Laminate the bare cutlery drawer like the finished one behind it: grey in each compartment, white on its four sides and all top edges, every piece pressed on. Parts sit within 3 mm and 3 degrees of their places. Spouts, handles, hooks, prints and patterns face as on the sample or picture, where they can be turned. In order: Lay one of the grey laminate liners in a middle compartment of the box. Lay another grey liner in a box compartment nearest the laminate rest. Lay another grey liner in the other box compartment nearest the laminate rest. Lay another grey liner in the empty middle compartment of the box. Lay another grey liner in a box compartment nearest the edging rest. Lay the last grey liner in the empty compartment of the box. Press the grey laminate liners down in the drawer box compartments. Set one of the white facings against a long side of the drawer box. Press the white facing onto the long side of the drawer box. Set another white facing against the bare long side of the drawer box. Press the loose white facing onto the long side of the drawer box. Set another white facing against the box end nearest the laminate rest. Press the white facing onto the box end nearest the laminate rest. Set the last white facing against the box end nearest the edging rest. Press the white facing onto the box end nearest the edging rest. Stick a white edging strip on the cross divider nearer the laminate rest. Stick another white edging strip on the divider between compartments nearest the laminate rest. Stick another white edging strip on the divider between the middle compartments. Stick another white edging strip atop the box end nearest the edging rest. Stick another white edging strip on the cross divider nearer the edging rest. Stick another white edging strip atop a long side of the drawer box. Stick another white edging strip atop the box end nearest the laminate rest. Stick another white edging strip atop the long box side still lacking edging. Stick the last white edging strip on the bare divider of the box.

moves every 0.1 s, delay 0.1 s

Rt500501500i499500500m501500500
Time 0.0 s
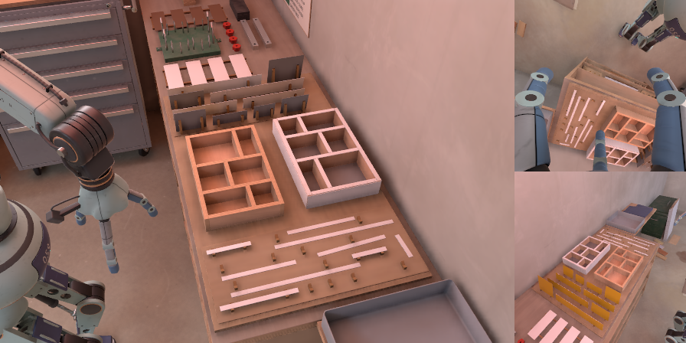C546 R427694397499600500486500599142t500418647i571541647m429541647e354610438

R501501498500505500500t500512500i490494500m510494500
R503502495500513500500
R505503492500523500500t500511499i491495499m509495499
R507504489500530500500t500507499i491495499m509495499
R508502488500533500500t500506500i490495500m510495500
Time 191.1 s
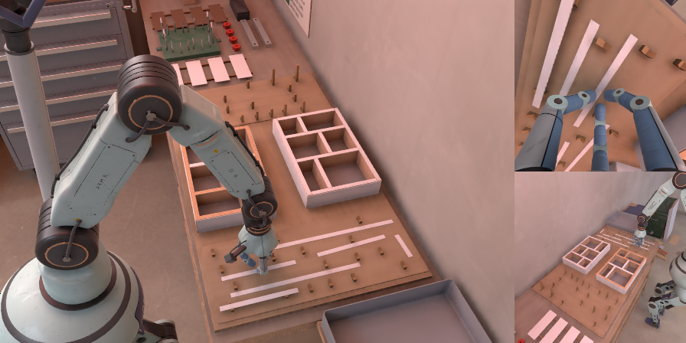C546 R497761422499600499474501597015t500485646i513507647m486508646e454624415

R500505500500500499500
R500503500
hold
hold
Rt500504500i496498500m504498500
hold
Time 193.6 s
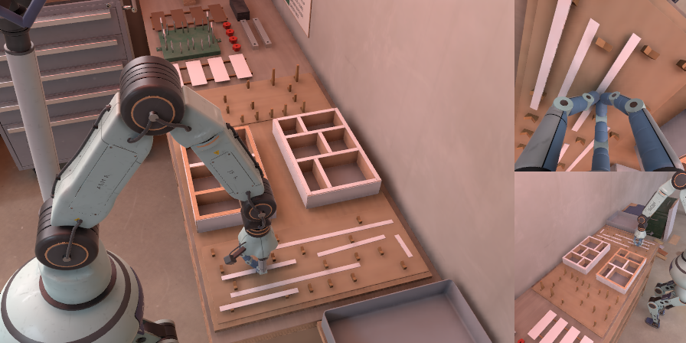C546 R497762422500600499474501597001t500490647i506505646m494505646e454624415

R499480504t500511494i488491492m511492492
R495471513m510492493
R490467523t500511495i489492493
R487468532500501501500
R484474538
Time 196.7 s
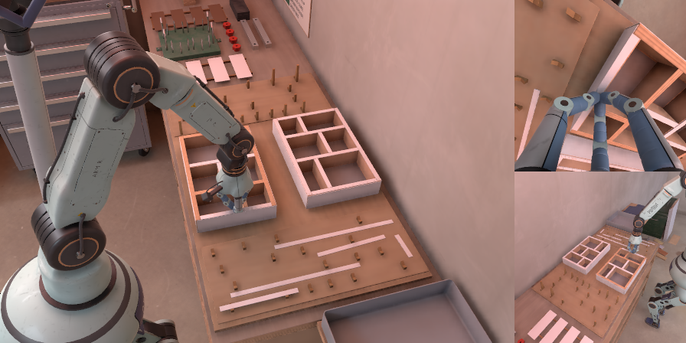C546 R482750460498600504476495597000t500491646i506503646m493504646e441619426

Rt500500501i499500500m500500501
Rt500504500i497499500m504498500
Rm504498500
Rt500502499i498499499m502499499
Rt500500499i499499499m500500499
Rt500496499i503501499m497502499
Rt500494499i506503499m495503499
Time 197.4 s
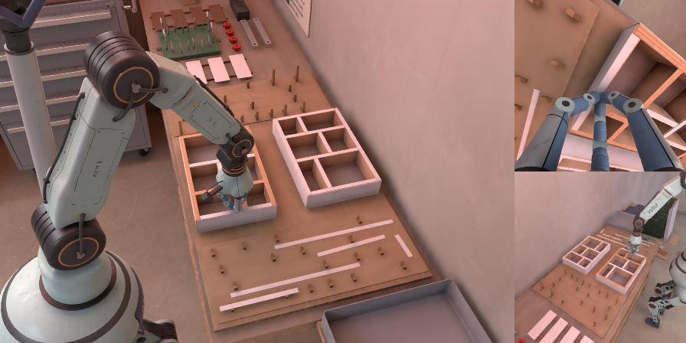C546 R482750460498600504476495597002t500490647i507504647m492504647e441619426

Rt500494500i507504500m495504500
Ri505503500m496503500
hold
hold
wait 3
R500495499500502500500
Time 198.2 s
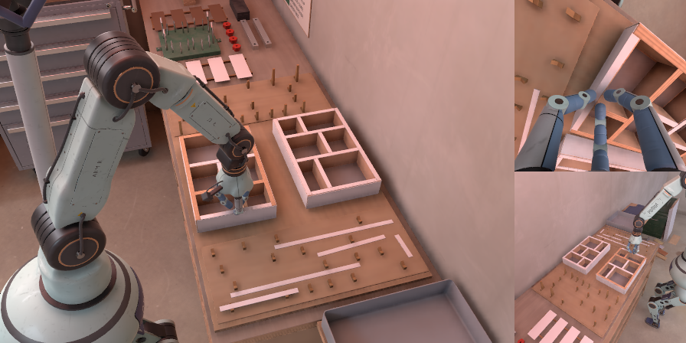C546 R482750460498600504476495597015t500485647i513507647m487508647e441619426

R501489497500505500500
R502489490500513500500
R504494483500523500500
R506499479500530500500
R507501478500532500500
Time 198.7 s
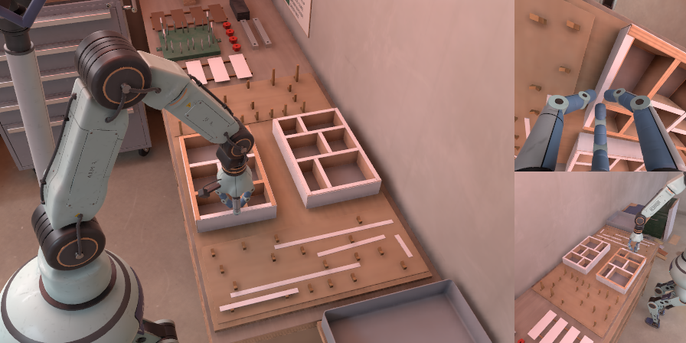C546 R483746456499600505496495600015t500485647i513508647m487508647e438616422

R506501478500533500500
R506500478500533500500
R506500477499533501500
R506500477499533500500
R506500477500533500500
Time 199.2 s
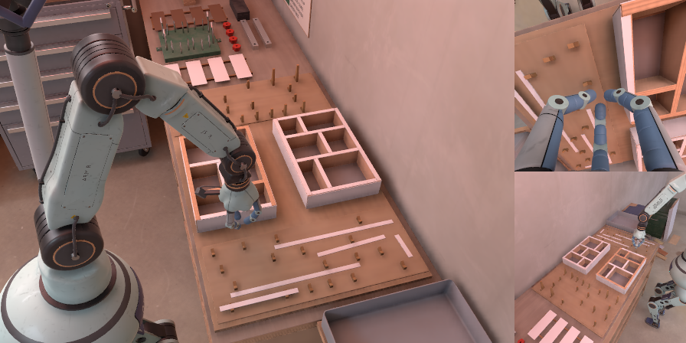C546 R487746444501600505554496584015t500485647i513508647m487508647e437615418

R506499478500533500500
R506500478499533500500
R506500478499533500500
R506501478500533500500
R505501478500533500500
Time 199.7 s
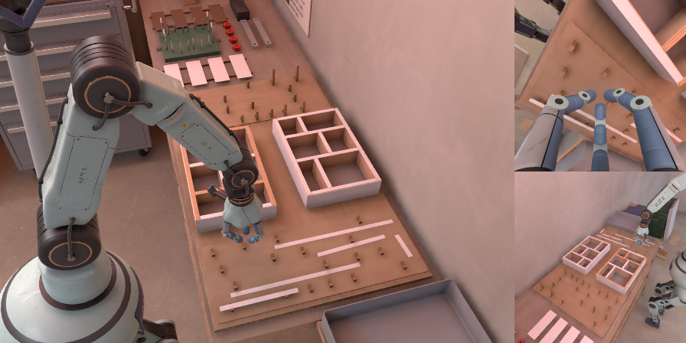C546 R490746432504600502593496536015t500485647i513508647m487508647e437615414

R505502479500533500500
R506502479500534500500
R506502479499533500500
R505502479499533501500
R505503479500533500500
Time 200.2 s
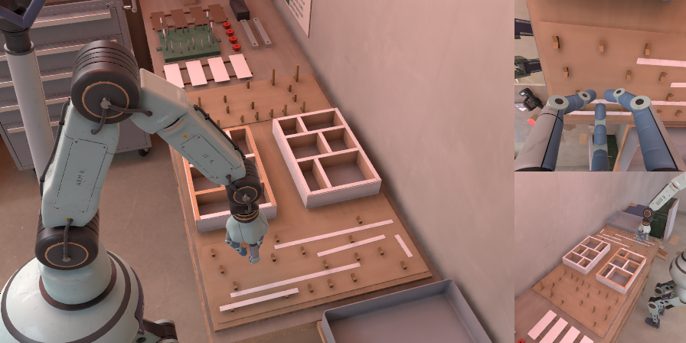C546 R492747420504600500597496475015t500485647i513508647m487508647e438615412

R506504478500533500500
R506506478500533500500
R506508478500533500500
R506510477499533500500
R506512476499532500500
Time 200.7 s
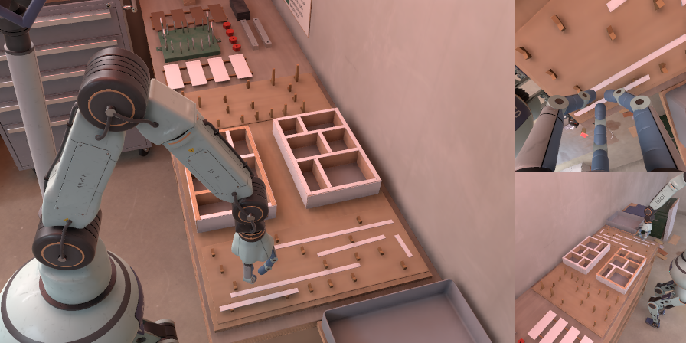C546 R495750409503600498564497423015t500485647i513508647m487508647e443617409

R505512479500526500500
R504510484500519500500
R502506491500512500500
R501503496
hold
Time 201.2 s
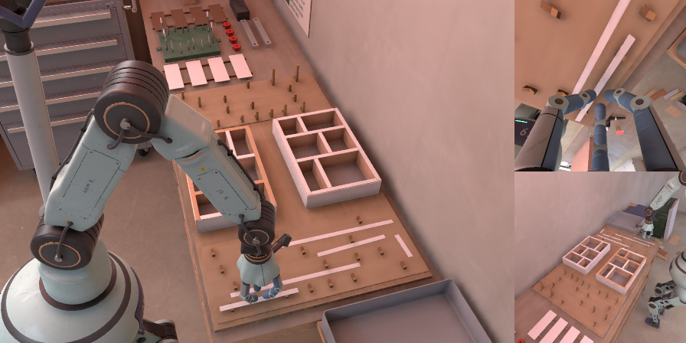C546 R497755399501600497524497403015t500485647i513508647m487508647e449620406

hold
hold
R500505500503500501500
R501510499506499502500
R502511498506499502500
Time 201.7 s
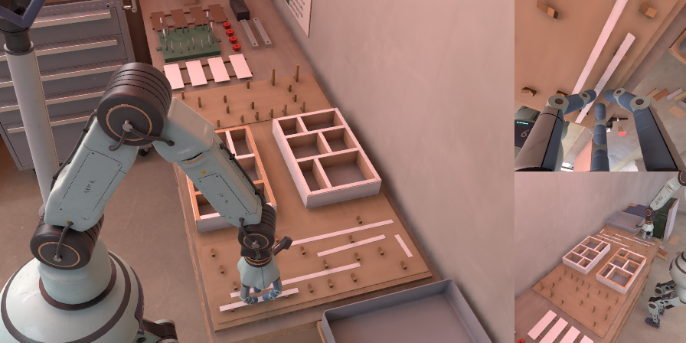C546 R497757399500600499525500403015t500485647i513508647m487508647e450621405

R502510498505500501500
R501508500503500501500
R500506500
hold
hold
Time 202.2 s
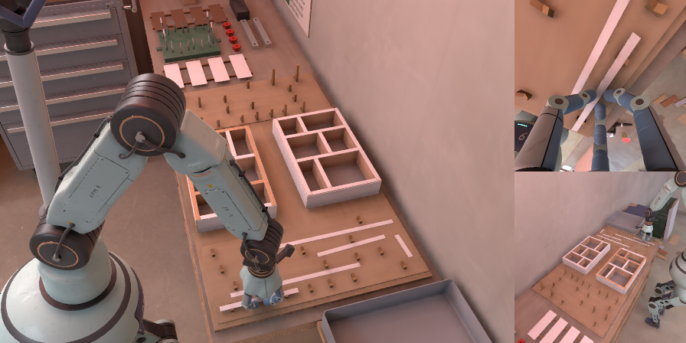C546 R498761398498600506525506403015t500485647i513508647m487508647e455624403

hold
Rt500506500i496498500m504497500
hold
Rt500506500i495497500m504497500
Rt500506500i495497500m505497500
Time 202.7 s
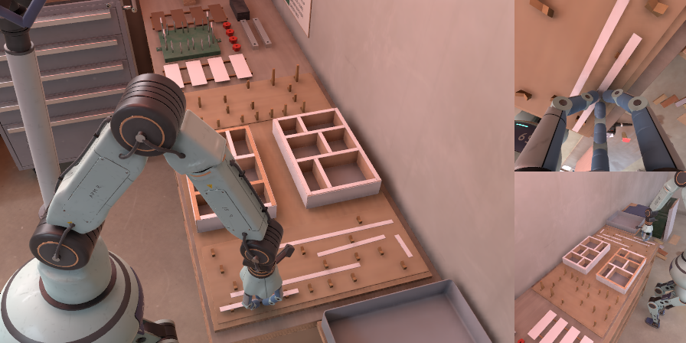C546 R498761398498600505525506403008t500489647i511506647m489506647e455624403

Rt500506500i495497500m506497500
Rt500501499i494496499m506496499
Rt500504497i496497497m504497497
Rt500507495i492495494m507495494
hold
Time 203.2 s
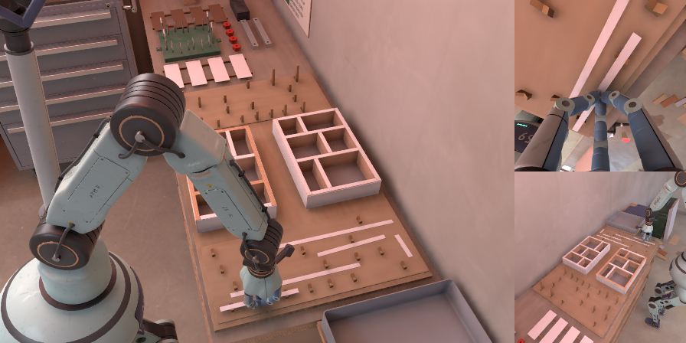C546 R498761398498600505525506403002t500491647i507505647m493505647e455624403

Rt500507497m506495496
hold
hold
R499491501
R498481504
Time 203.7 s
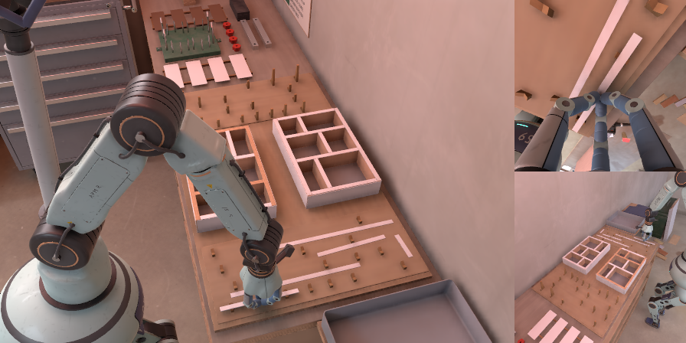C546 R498761398498600506525506403001t500491647i506505646m493505646e455624403

R495475517
R492474532499500500500
R489475543
R488478548499500500500
R486483551
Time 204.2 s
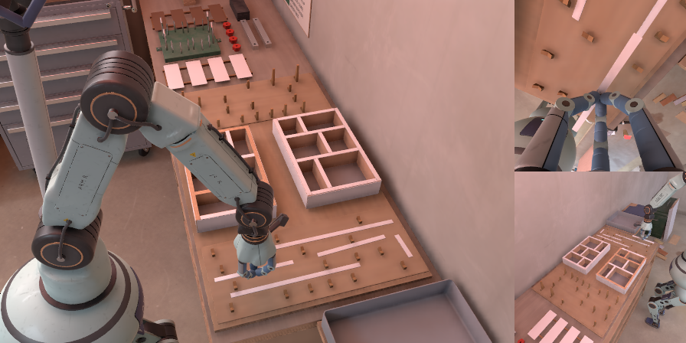C546 R494748413498600504525504403001t500491648i506505646m493505646e443617408

R486489552500501500500
R486494553500501500500
R486497555499501500500
R486499555
R486502554
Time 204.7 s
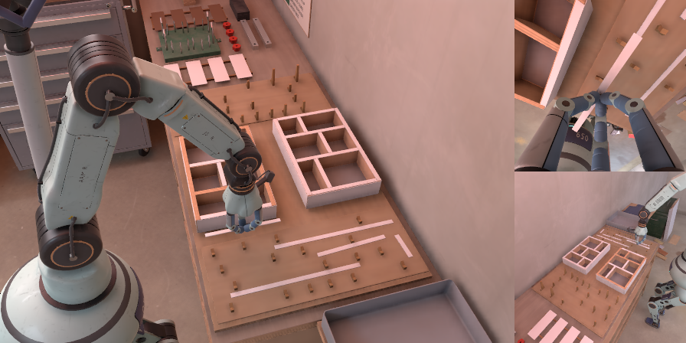C546 R487743444499600501524501403001t500491648i506505646m493505646e436615418

R486503554500500500500
R486504554
R486506553500501500500
R487506550500501500500
R490505540
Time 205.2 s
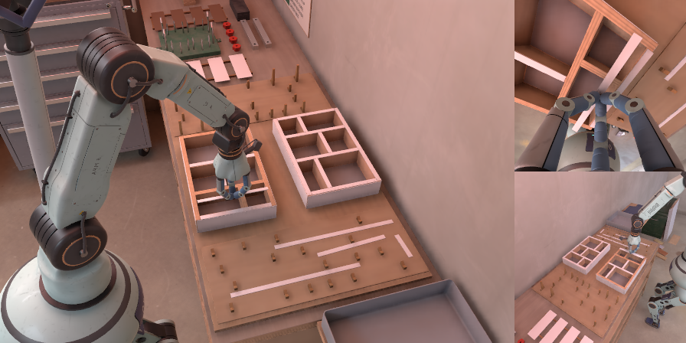C546 R480745473500600499523499403001t500491648i506505646m493505646e439619431

R493504526500500500500
R497503513
hold
hold
R500500499501500500500
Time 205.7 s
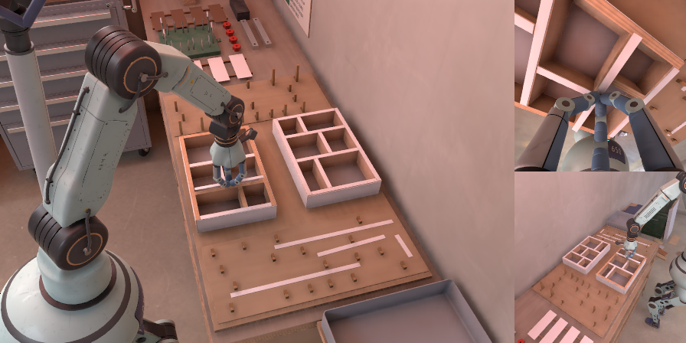C546 R478746480500600498523499403001t500491648i506505646m493505646e439621435

hold
hold
R500505500501500501500i495496497m505496497
R500509500502500502500i496496497m504496497
R500509499502500501500t500506498i496496498
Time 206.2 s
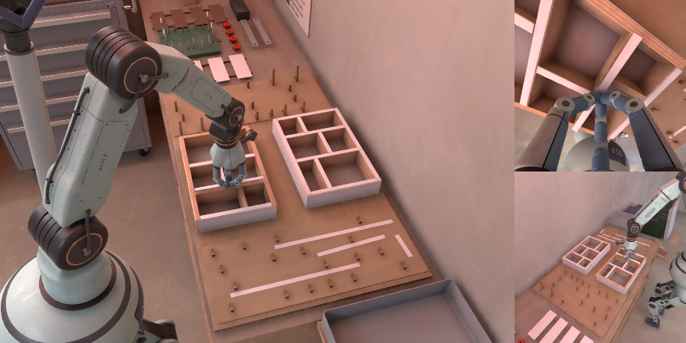C546 R478748480499600501523501403001t500491648i506505646m493505646e440621435

R500507500t500506497m504497498
R500505500i497497498m503497498
R500504501
R500503500
Rt500505498
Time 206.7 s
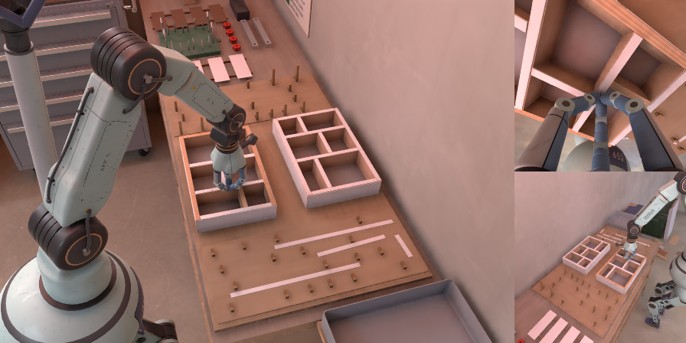C546 R478751480499600502523502403002t500491647i506506647m493506647e441622436

R500501500
R500499500
R500498500
R500498500
hold
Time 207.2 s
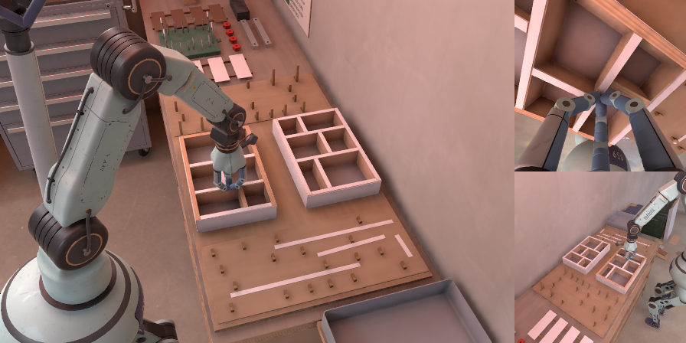C546 R478750480499600502523502403002t500491648i506506646m493506646e441622436

R500499500
hold
hold
hold
R500499500
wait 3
R501492499t500507497i495495497m506495497
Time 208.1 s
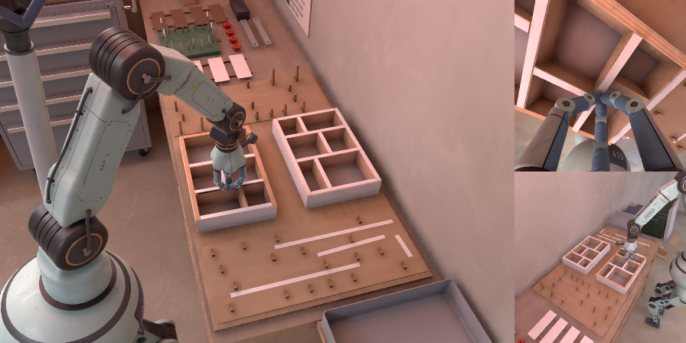C546 R478750480499600502523502403002t500491648i506506646m493506646e441622435

R503484496t500508496i494495496m506495496
R510482482
R518485468500499501500
R524491459
R527496455
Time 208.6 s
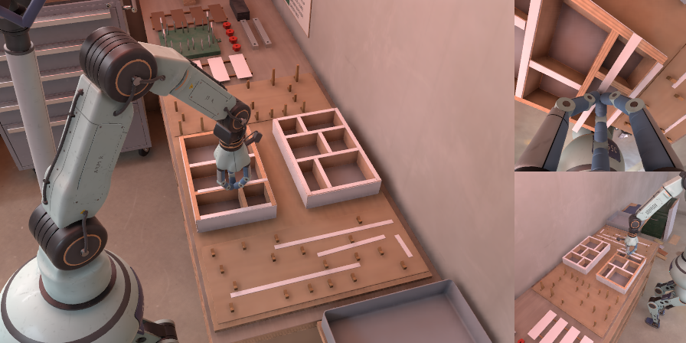C546 R483742470498600502524503403001t500491648i506506646m493505646e439618427

R527504454499499500500
R526513455
R523525461499499499500
R519532468
R513530477
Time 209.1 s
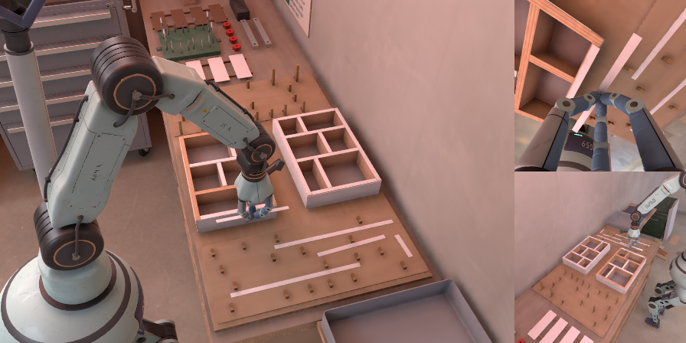C546 R495747449498600502525503403001t500491648i506506646m493505646e445620422

R507522487
R503512494
hold
hold
hold
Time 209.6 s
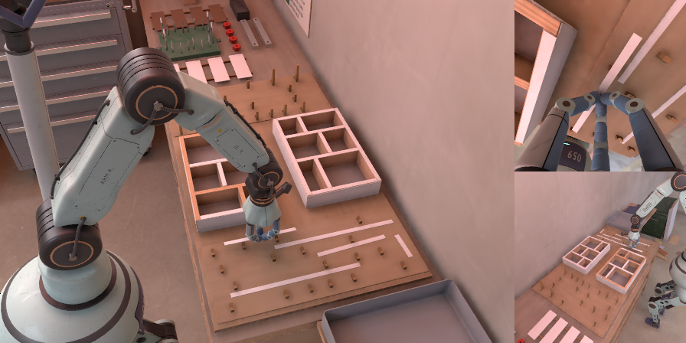C546 R499757442498600502525502403001t500491648i506506646m493505646e452624422

hold
R500503499505500501500
R501506498509500502500
R501507497510500502500
R501508498510500501500
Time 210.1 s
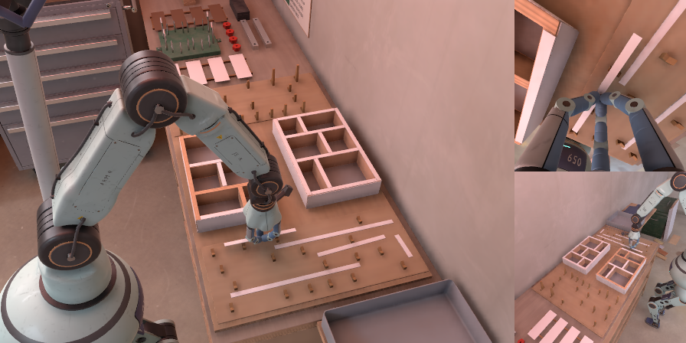C546 R499759442496599510525510404001t500491648i506506646m493505646e454625421

R500507499506500501500
R500505499
R500502500501500500500
R500501500
hold
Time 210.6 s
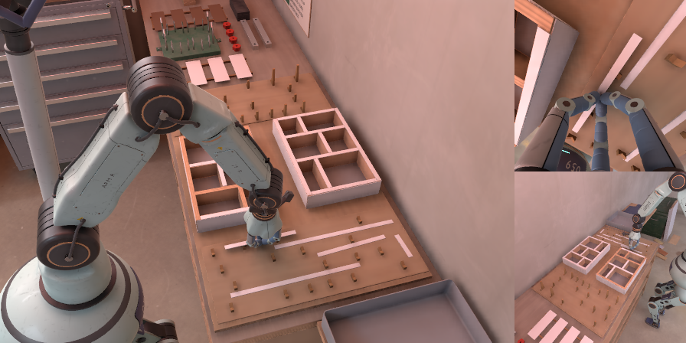C546 R499761441496598518525518405001t500491647i506506646m494506646e456626419

hold
Rt500507496
Rt500503498i498497498m502497498
Rt500495499i505501500m495501500
Rt500490499i510503500m491504500
Rt500489500i510504501m490504501
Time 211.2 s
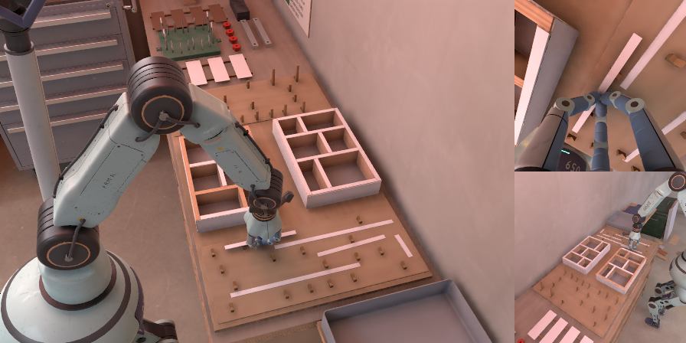C546 R499761441496598518525518405004t500490646i507506646m492506646e457626419

Ri509504501m492504501
Rt500498500i507503500
Ri505502500m499500500
hold
R500501500i501501501
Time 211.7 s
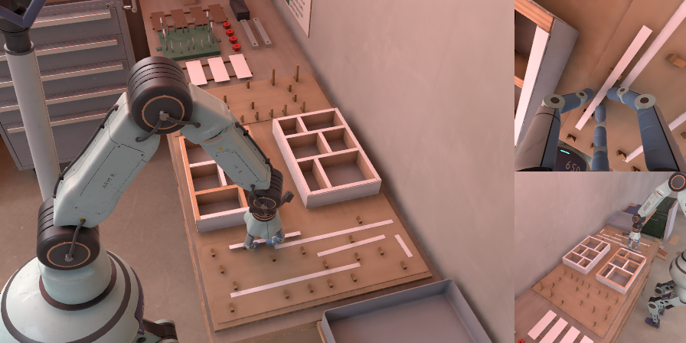C546 R499761442496598518525518405024t500481647i519510646m483510647e457626419

R500502500
R500502500i500501501
R500502500i498499500
R500502500i497499500
R500502500
